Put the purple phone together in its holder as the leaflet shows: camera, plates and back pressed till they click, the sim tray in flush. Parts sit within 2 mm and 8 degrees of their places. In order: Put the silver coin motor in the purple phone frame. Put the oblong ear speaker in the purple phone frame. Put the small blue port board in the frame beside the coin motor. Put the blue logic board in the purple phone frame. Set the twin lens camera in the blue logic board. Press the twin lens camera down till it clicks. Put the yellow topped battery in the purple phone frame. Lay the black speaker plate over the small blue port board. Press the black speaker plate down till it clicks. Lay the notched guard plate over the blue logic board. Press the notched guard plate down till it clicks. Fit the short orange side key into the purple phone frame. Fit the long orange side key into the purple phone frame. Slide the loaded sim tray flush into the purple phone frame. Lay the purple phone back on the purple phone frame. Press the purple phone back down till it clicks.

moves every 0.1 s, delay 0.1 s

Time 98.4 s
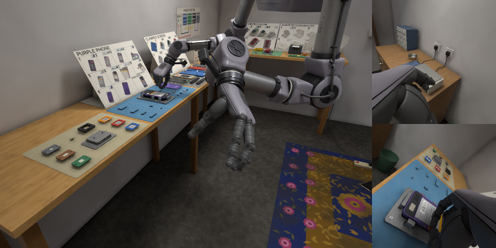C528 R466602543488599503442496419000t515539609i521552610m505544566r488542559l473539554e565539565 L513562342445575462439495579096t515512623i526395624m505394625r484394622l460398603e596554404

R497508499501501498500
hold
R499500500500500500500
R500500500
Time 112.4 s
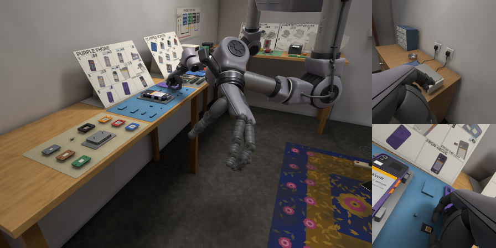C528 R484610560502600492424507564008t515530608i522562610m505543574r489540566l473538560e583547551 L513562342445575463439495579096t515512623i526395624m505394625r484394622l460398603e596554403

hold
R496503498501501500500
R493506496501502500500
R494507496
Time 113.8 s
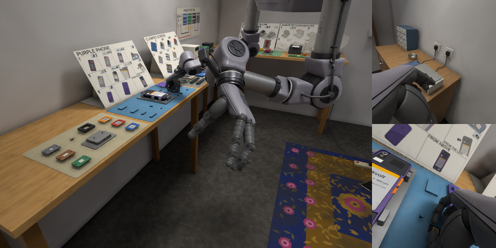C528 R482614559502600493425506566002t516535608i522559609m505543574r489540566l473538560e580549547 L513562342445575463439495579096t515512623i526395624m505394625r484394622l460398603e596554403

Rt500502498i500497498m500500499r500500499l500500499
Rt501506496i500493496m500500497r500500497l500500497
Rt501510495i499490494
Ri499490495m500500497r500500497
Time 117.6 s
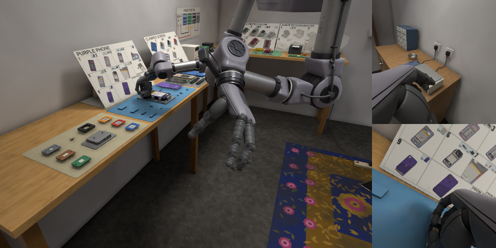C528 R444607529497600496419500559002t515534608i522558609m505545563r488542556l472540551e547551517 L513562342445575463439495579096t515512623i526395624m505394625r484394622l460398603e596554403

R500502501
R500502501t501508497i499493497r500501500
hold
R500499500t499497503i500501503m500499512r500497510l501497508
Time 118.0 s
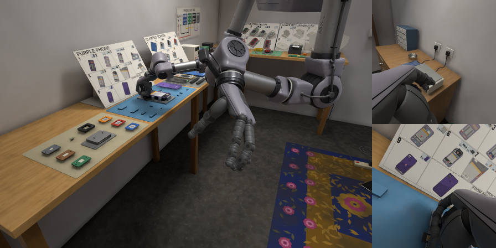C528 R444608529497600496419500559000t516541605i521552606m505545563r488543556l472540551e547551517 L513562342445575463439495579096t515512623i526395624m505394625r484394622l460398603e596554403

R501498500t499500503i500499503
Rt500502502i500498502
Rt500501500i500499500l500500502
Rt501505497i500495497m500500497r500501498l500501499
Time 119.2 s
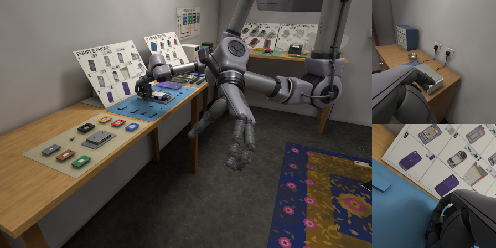C528 R445609527504599511420497559008t515530608i522563610m505543574r489540566l473537559e544550511 L513562342445575463439495579096t515512623i526395624m505394625r484394622l460398603e596554403

R501502497509501496500
R502502498508501496500
R502502499507500497500
R501501499504500498500
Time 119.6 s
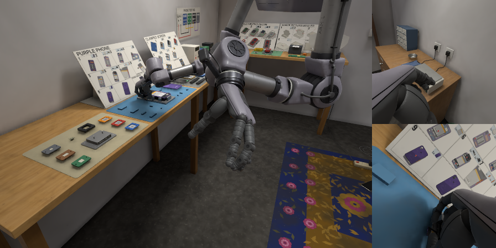C528 R446609527509597521420494560009t515530608i522563610m505543574r489540566l473537560e541548508 L513562342445575463439495579096t515512623i526395624m505394625r484394622l460398603e596554403

hold
hold
R500502501501500500500
R500505501502500500500
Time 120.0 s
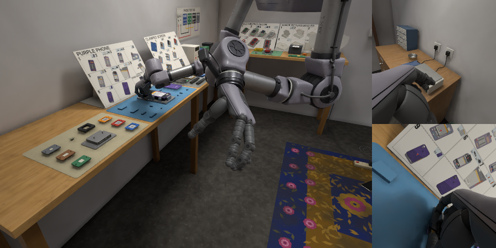C528 R446610527510597524420494560009t515530608i522563610m505543574r489540566l473537560e541548507 L513562342445575463439495579096t515512623i526395624m505394625r484394622l460398603e596554403

R500505501502500499500
R500504501502500499500
hold
R500501500
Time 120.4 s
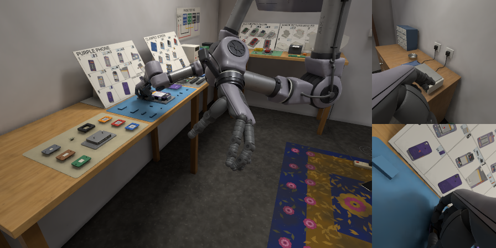C528 R446612527512596527420493560009t515530608i522563610m505543574r489540566l473537560e539548507 L513562342445575463439495579096t515512623i526395624m505394625r484394622l460398603e596554403

hold
Rt500505500i499496500
Rt500506500i499495500
Ri499495500
Ri499494500
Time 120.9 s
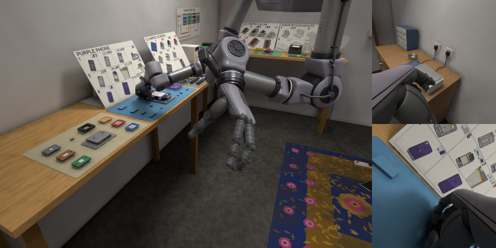C528 R446612527511596527420493560002t515534608i522559610m505543574r489540566l473537560e539547507 L513562342445575463439495579096t515512623i526395624m505394625r484394622l460398603e596554403

Rt500498499i500499499
Rt501501498i500496497m500500499r500500499l500500499
Rt502506496i500494495m500500497r500500497l500500497
Rt502508496i500493496
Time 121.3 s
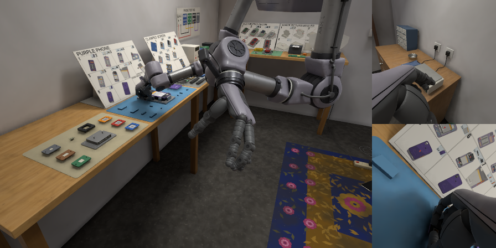C528 R446612527511596527420493560002t515533608i522557609m505543574r489540566l473537559e539547507 L513562342445575463439495579096t515512623i526395624m505394625r484394622l460398603e596554403

Rm500500497r500500497
Rt501509496i499492496m500500497r500500497l500500498
Rm500500497r500500497l500500498
Rm500500497r500500497l500500498
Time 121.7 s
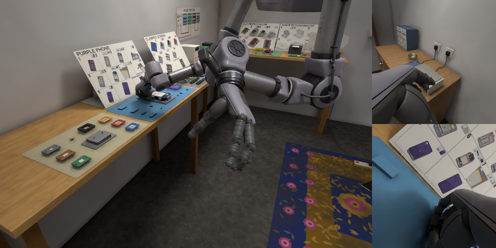C528 R446612527511596527420493560002t515533608i522557609m505544570r489540562l473537556e539547507 L513562342445575463439495579096t515512623i526395624m505394625r484394622l460398603e596554403

Rm500500497r500500497l500500498
hold
Rm500500497r500501498l500501498
R500500501
hold
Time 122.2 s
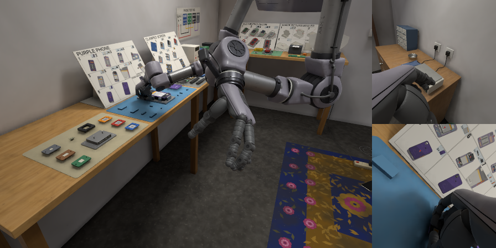C528 R446612527511596527420493560002t515533608i522557610m505544565r488541558l473538553e539547507 L513562342445575463439495579096t515512623i526395624m505394625r484394622l460398603e596554403

Rm500501498r500501499l500501499
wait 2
R500499500r500501499l500501499
R500497500
R498497497499500501500
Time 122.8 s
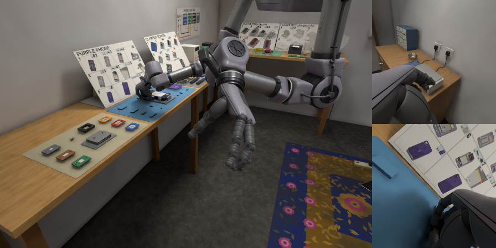C528 R446611528511596527420493560003t515533608i522557610m505545563r488542556l472540551e539548507 L513562342445575463439495579096t515512623i526395624m505394625r484394622l460398603e596554403

R497498493497501501500
R494499487495501502500
R492499484494500503500
R492501482492500504500
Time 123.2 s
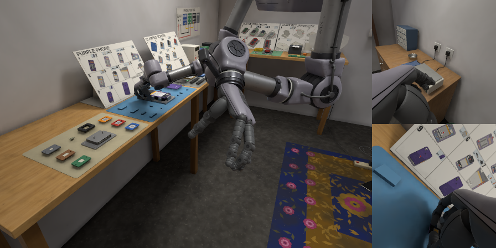C528 R444611524509597522421494561003t515533608i522557610m505545563r488543556l472540551e539547506 L513562342445575463439495579096t515512623i526395624m505394625r484394622l460398603e596554403

R492503483492500504500
R493503486494500503500
R495502491496500502500
R498501496
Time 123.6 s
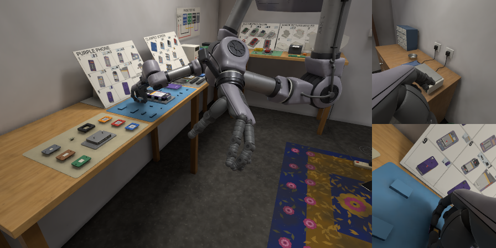C528 R441612517504599512421496561003t515533608i522557610m505545563r488543556l472540551e538546504 L513562342445575463439495579096t515512623i526395624m505394625r484394622l460398603e596554403

hold
hold
R501502500495500502500
R501504501490500505500
R501504503489500505500
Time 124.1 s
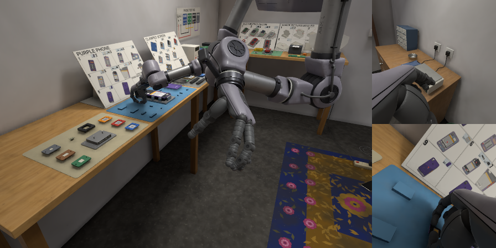C528 R440612516503600508421497561003t515533608i522557610m505545563r488543556l472540551e538547504 L513562342445575463439495579096t515512623i526395624m505394625r484394622l460398603e596554403

R500504502491500504500t501507497i499494497
R500502501495500503500t501502499i500498499
Rt500499500i500501500
hold
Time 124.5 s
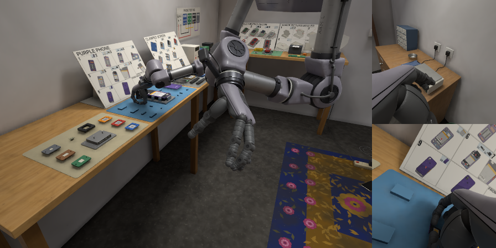C528 R440614516496600496421499561003t515533608i522557610m505545563r488543556l472540551e541548507 L513562342445575463439495579096t515512623i526395624m505394625r484394622l460398603e596554403

Rt500498500i500501500
Rt500496500i500505500m500499504r500499503l500499503
Rt500498500m500500506r500499505l500499504
Rm500500506r500499505l500499504
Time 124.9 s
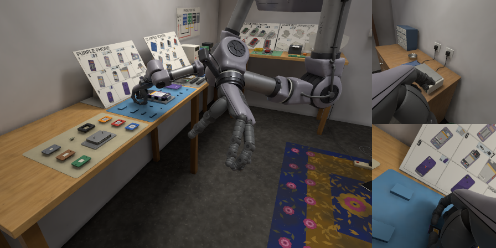C528 R441614516496600496421499561006t515531608i522559610m505544564r488542557l472540551e542548507 L513562342445575463439495579096t515512623i526395624m505394625r484394622l460398603e596554403

Rm500500506r500499506l500499505
Rm500499505r500499505l500499504
R499501500m500499504r500499504l500499503
Rl500500502
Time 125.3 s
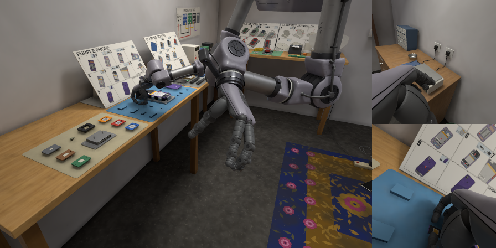C528 R441614516496600496421499561008t515530608i522563610m505543572r489540565l473538558e542548507 L513562342445575463439495579096t515512623i526395624m505394625r484394622l460398603e596554403

R500500500m500500501l500500501
hold
hold
R501500500500501500500
R502499500500502500500
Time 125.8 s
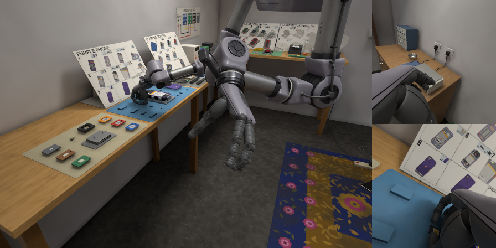C528 R440614516496600496421499561008t515530608i522563610m505543574r489540566l473538559e542548507 L513562342445575463439495579096t515512623i526395624m505394625r484394622l460398603e596554403

R501500500500502500500
hold
R500500500500501500500
hold
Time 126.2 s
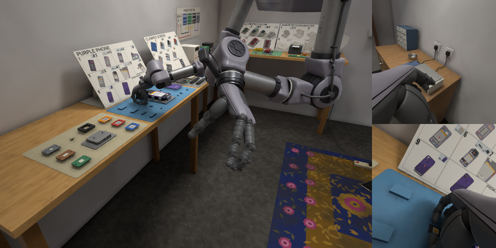C528 R441614516496600496423499563008t515530608i522563610m505543574r489540566l473538559e542548507 L513562342445575463439495579096t515512623i526395624m505394625r484394622l460398603e596554403

Rt501503500i500497500
Rt501505500i500495500
Rt500504500
Rt500503500i500495500
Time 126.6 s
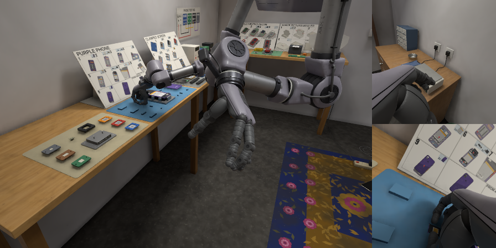C528 R441614516496600496423499564004t516533608i522560610m505543574r489540566l473538559e542548507 L513562342445575463439495579096t515512623i526395624m505394625r484394622l460398603e596554403

Rt500497500i500499500
Rt501502498i500496497m500500499r500500499
Rt501507496i499493495m500500497r500500497l500500497
Rt501512495i499489494
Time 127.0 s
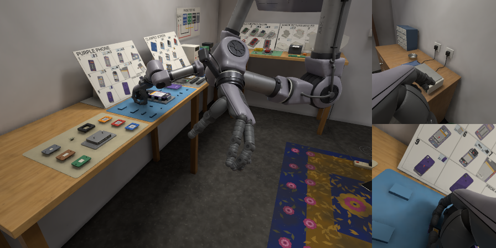C528 R441614516496600496423499564003t516533608i522557609m505543574r489540566l473538559e542548507 L513562342445575463439495579096t515512623i526395624m505394625r484394622l460398603e596554403

Rm500500497r500500497
Rm500500497r500500497l500500498
Rm500500497l500500498
Rm500500497r500500497l500500498
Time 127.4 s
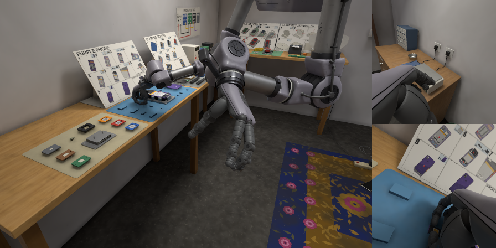C528 R441614516496600496423499564002t515533608i522557610m505543569r489540561l473538556e542548507 L513562342445575463439495579096t515512623i526395624m505394625r484394622l460398603e596554403

Rm500500497r500501497l500501498
hold
R500498500m500500497r500501498l500501498
R500492501
